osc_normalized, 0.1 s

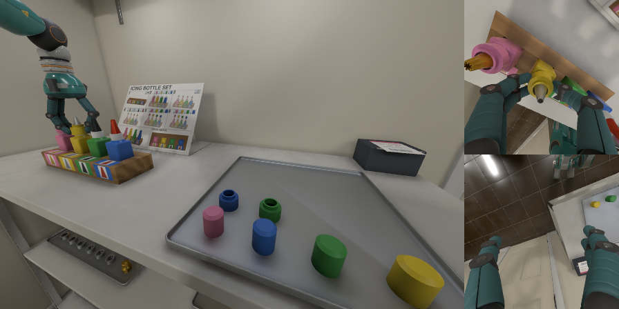R 398 -317 367, 1 0 -100, 0 100 0, 126, tips 0 -75 146, 12 74 147, -12 74 147. L 253 711 121, 1 -1 -100, 74 -67 1, 28, tips 0 23 145, 12 -23 146, -12 -22 146. Base. Head 39 20. Camera 180 59 206, 73 59 -34, 63 -78 0

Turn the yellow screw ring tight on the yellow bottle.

[0.000, 0.000, 0.000, 0.000, 0.000, 0.000, -1.00, 0.000, 0.000, 0.000, 0.000, 0.000, 0.000, 0.000, 0.000, 0.000, 0.000, 0.000, 0.000, 0.005, 0.000, -0.317, 0.78, 0.000, 0.000, 0.000, 0.000, 0.000, 0.000, 0.000, 0.000, 0.000, 0.000, 0.000, 0.000, 0.000, 0.000]
